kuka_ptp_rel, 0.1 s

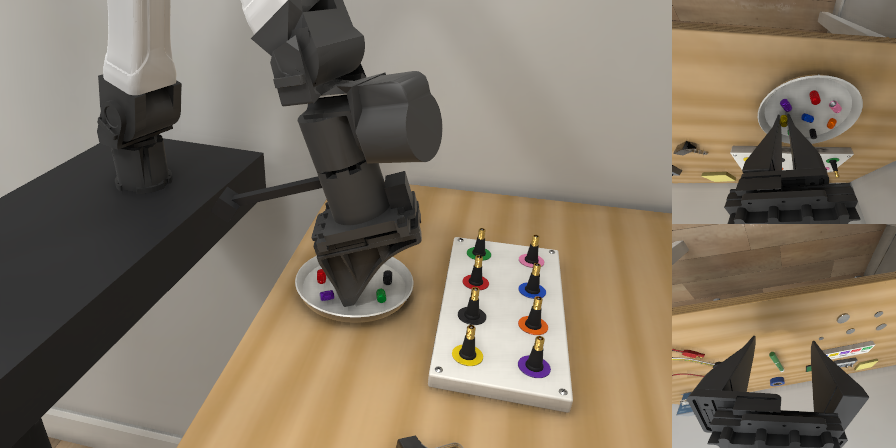R joints -13 -4 133 29 77 -3, 338 -325 75, 40 14 -91, 9 98 19, 75. L joints 16 13 128 23 98 29, 361 214 17, 30 6 -95, -24 97 -2, 10. Camera 523 -261 392, -30 81 -50, 94 34 -1

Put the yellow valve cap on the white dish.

L: PTP_REL {A1 0.05, A2 -0.02, A3 0.09, A4 -0.30, A5 -0.07, A6 0.07}
L: GRIP(21.5)
